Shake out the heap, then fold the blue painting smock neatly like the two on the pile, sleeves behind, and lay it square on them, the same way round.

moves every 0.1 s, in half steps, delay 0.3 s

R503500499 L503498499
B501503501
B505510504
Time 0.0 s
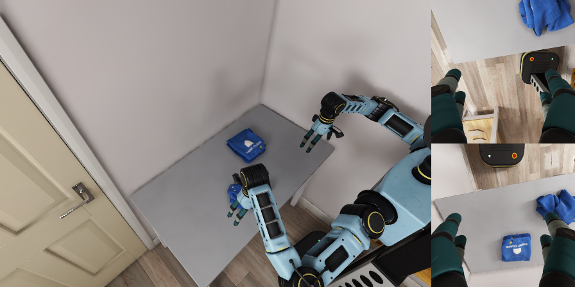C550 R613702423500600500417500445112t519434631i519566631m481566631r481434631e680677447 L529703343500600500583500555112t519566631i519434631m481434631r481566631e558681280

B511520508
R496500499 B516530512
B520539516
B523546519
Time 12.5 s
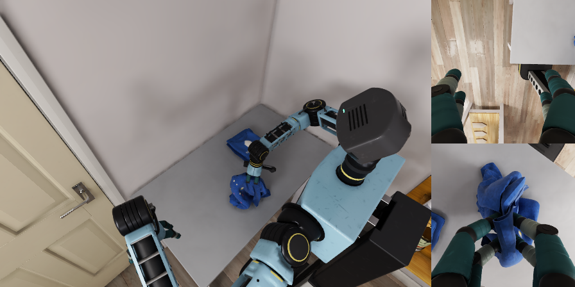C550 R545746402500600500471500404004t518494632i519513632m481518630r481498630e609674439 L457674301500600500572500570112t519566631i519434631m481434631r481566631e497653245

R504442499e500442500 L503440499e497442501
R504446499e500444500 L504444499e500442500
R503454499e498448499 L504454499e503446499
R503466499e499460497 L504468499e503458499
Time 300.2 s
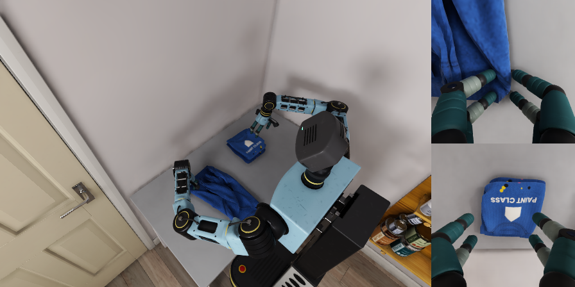C550 R562742480492599508428500431080t518452631i519548631m481547631r481452631e640689454 L463782409504600505434507425023t518520631i519481630m481481631r481519630e476713332

Lt500494498i500508497m500508497r500492497
L503498499t500496500i500502500m500502500r500497500
L502498501t500494498i500510497m500510497r500490497
L504498501t500488495i500519492m500519492r500481492
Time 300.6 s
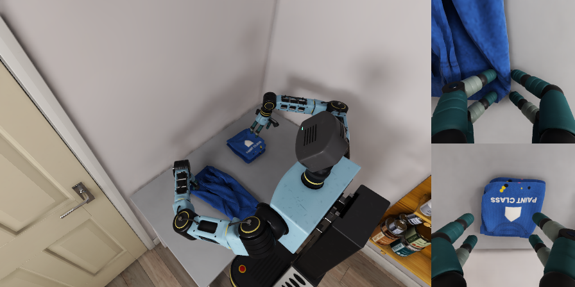C550 R562742480492599508428500431080t518452631i519548631m481547631r481452631e640689454 L463782409504600505434507425018t518517631i519483631m481483631r481517631e476713332

L504500501t500481490i500529484m500529484r500472484
L504500501t500484492i500524486r500476486
L504498501t500484492m500524485
L506498502m500524485
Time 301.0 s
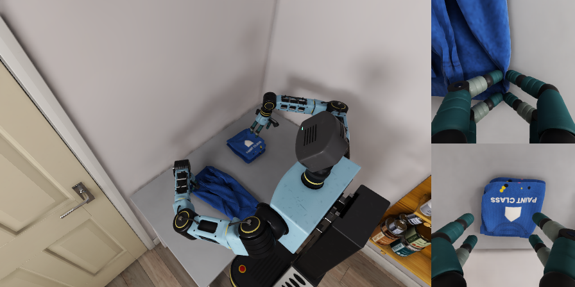C550 R562742480492599508428500431080t518452631i519548631m481547631r481452631e640689454 L463782409504600505435507425000t518510628i519493628m481492628r481508628e476713332

L504498501
hold
hold
hold
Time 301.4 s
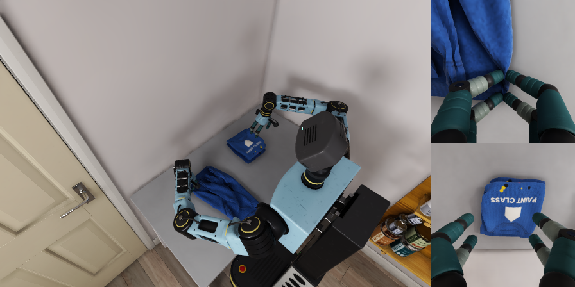C550 R562742480492599508428500431080t518452631i519548631m481547631r481452631e640689454 L464782410504600505434507425000t518510628i519494628m481492628r481507628e476713333

hold
hold
hold
hold
hold
L503498499
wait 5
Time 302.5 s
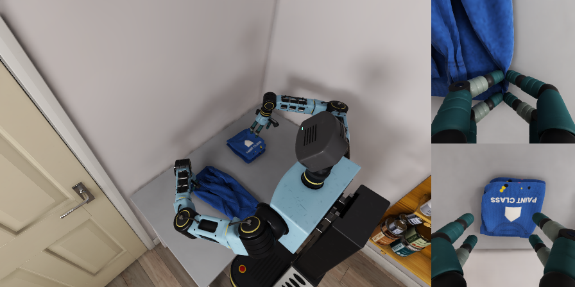C550 R562742480492599508428500431080t518452631i519548631m481547631r481452631e640689454 L464782410504600505434507425000t518510628i519494628m481492628r481507628e476713333

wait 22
Li500523486
hold
hold
hold
hold
hold
hold
hold
hold
hold
hold
hold
hold
hold
hold
hold
hold
hold
hold
hold
hold
hold
L501498498499500502500
L501496498
L503494499497502503500
L504492501494502504500
L506492502494502504500
L505490504494502506500
L507490505493502508500
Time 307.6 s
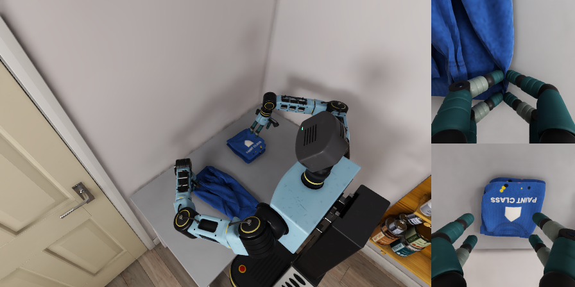C550 R562742480492599508428500431080t518452631i519548631m481547631r481452631e640689454 L464781410503600505434506425000t518510628i519494628m481492628r481507628e476712333

L509490505491502507500
L509492505490502509500
L512492508488504509500
L514494509488504510500
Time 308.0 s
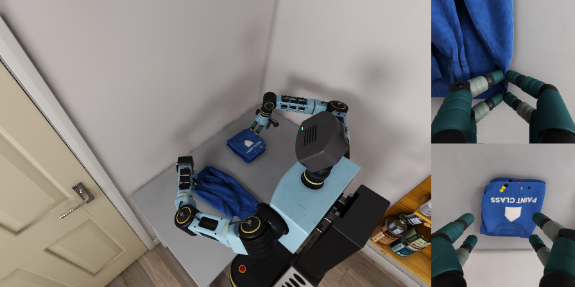C550 R562742480492599508428500431080t518452631i519548631m481547631r481452631e640689454 L465780411500600501433501426000t518510628i519494628m481492628r481507628e477712336

L513494511488504510500
L513494511490504511500
L513496511490504511500
L513496511490504511500
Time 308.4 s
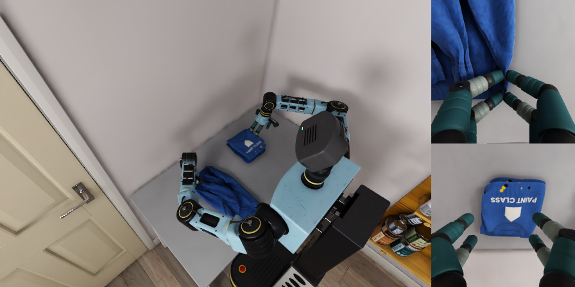C550 R562742480492599508428500431080t518452631i519548631m481547631r481452631e640689454 L467779413495600494432492427000t518510628i519494628m481492628r481507628e479710341

L511498510490504511500
L511498510492502510500
L512502508492502510500
L513502507492502510500
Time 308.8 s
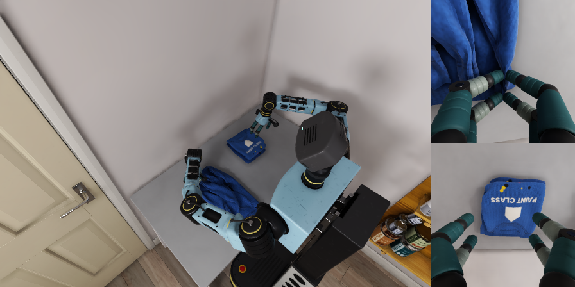C550 R562742480492599508428500431080t518452631i519548631m481547631r481452631e640689454 L469778415488599488431483429000t518510628i519494627m481492628r481507628e482709346

L511502506493504508500
L509502505493504508500
L507502505494502506500
L506502502494502504500
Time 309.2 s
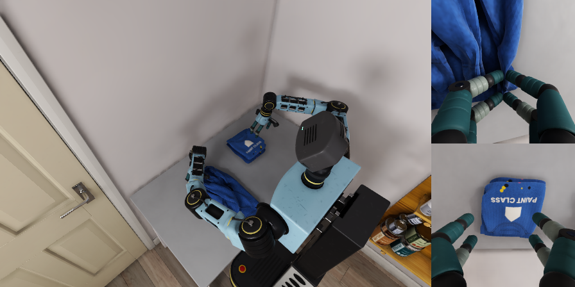C550 R562742480492599508428500431080t518452631i519548631m481547631r481452631e640689454 L470779417483597483431476431000t518510628i519494627m481492628r481507628e486709351

L504502501497502503500
hold
L501500498499500502500
hold
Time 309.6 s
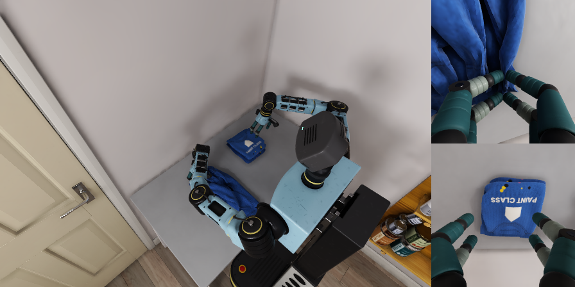C550 R562742480492599508428500431080t518452631i519548631m481547631r481452631e640689454 L472779418479596480431470434000t518510628i519494627m481492628r481507628e489708355

hold
hold
hold
hold
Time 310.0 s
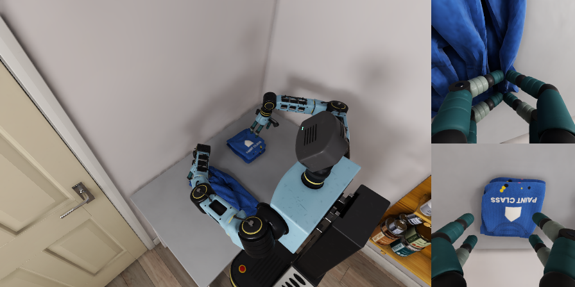C550 R562742480492599508428500431080t518452631i519548631m481547631r481452631e640689454 L472780418478595479431469434000t518510628i519494627m481492628r481507628e490708356

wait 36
Lm500525485
hold
hold
Lr500476485
hold
hold
hold
hold
hold
hold
hold
hold
hold
hold
hold
hold
hold
hold
hold
hold
hold
hold
hold
hold
L501498496503500499500t500485493i500520488m500522487r500478487
L503498499504500495500t500488495i500516492m500518490r500482491
L504498499507500492500t500490496i500514493m500516492r500484492
L504498501510500489500t500493498i500509496m500511495r500489495
L504498501513500488500t500501501i500498501m500500499r500501500
L504498501514500486500t500507502i500491503m500492502r500508502
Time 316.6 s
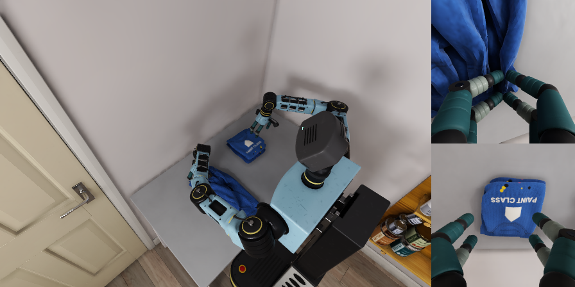C550 R562742480492599508428500431080t518452631i519548631m481547631r481452631e640689454 L472779418478595480431470434000t518510629i519494628m481492629r481508628e490708355

L504498501516500485500t500509502i500488503m500490502r500511502
L504496501517500483500m500490502r500510502
L504496499518500481500t500505500i500493501m500493501r500507501
L503496499518500481500t500502500r500503501
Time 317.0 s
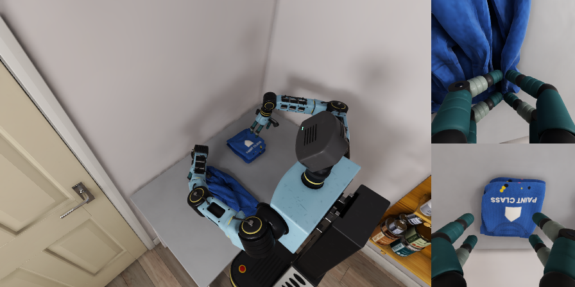C550 R562742480492599508428500431080t518452631i519548631m481547631r481452631e640689454 L473779419485598486429479432004t518512630i519491629m481491629r481509629e487709352

L501496498517500483500t500502500i500497500m500497500r500503500
L499496496516500485500r500502500
L499494496514500486500t500503500i500497500m500497500r500503500
L498490495e488496485
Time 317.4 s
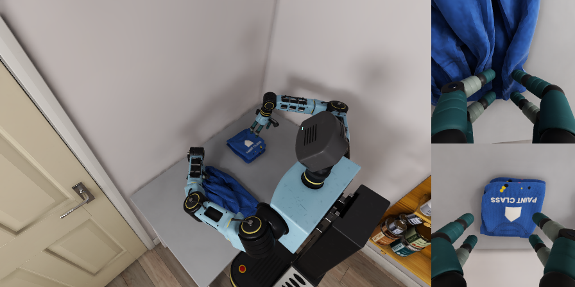C550 R562742480492599508428500431080t518452631i519548631m481547631r481452631e640689454 L474779420495600495428493431022t518520631i519481631m481481631r481519631e484710347

L498484493t500503500i500497500m500497500r500503500e490490492
L498478493
L499472491t500503500i500497500m500497500r500503500
L498468489
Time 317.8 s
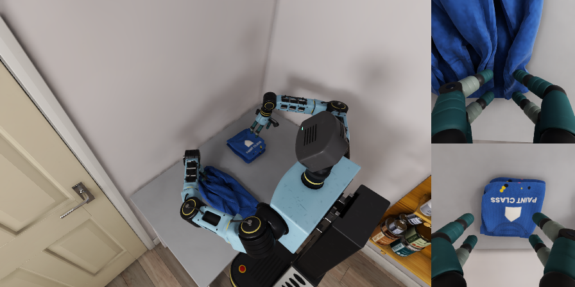C550 R562742480492599508428500431080t518452631i519548631m481547631r481452631e640689454 L474778420503600503428504431028t518522631i519478631m481478631r481522631e481712343

L497466486t500503500i500497500m500497500r500503500
L497466484
L495468483t500503500i500497500m500497500r500503500
L496470482
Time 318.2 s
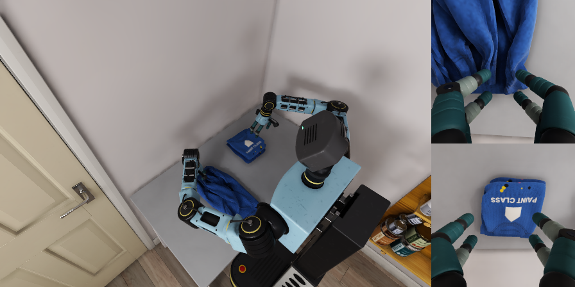C550 R562742480492599508428500431080t518452631i519548631m481547631r481452631e640689454 L473774419504600504428505431034t518525631i519475631m481475631r481524631e479710341

L497472480t500503500i500497500m500497500r500504500
L496474475499500502500r500503500
L498474470t500503500i500497500m500496500r500504500
L498474463497500501500i500497500m500497500
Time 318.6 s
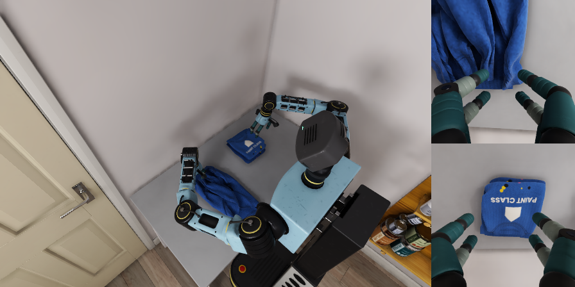C550 R562742480492599508428500431080t518452631i519548631m481547631r481452631e640689454 L473769417503600504428505431039t518528631i519473631m481473631r481527631e477709338

L498474459t500503500i500496500m500496500r500503500
L499474455
L499474451497500501500
L499476444i500499500
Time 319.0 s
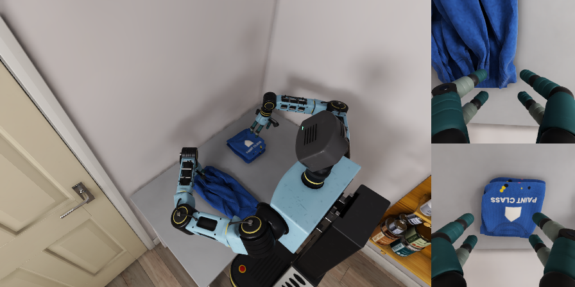C550 R562742480492599508428500431080t518452631i519548631m481547631r481452631e640689454 L472764413502600503428504431045t518531631i519470631m481469631r481531631e474708334

L499476442
L499476438497500501500
L500476434
L500476430497500501500
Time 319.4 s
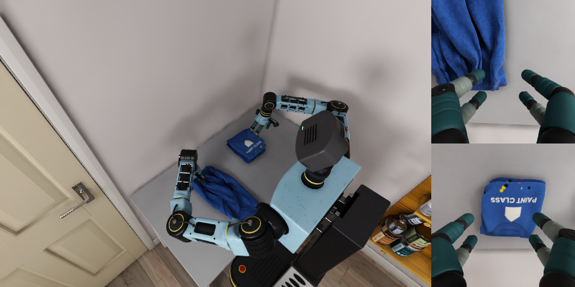C550 R562742480492599508428500431080t518452631i519548631m481547631r481452631e640689454 L472760405502600502428503431049t518533631i519467631m481467631r481532631e471707327

L500476428
L500478430
L500480434
L499484442497500501500
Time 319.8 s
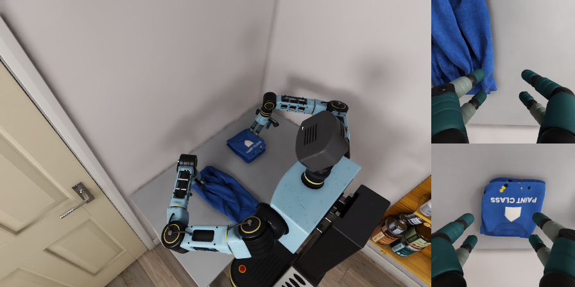C550 R562742480492599508428500431080t518452631i519548631m481547631r481452631e640689454 L472756394501600502428502431050t518533631i519467631m481467631r481533631e468706317

L500486451
L500490464
L502494477498500499500
L500496487
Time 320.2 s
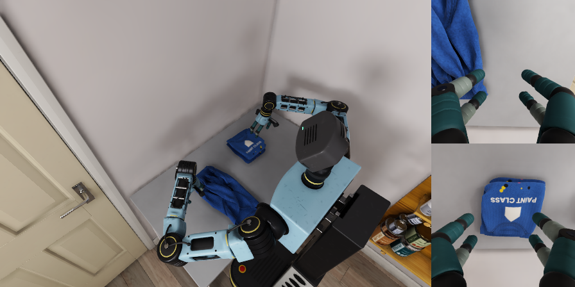C550 R562742479492599508428500431080t518452631i519548631m481547631r481452631e640689454 L471753383500600501428501431050t518533631i519467631m481467631r481533631e467703306

hold
hold
hold
L501500496
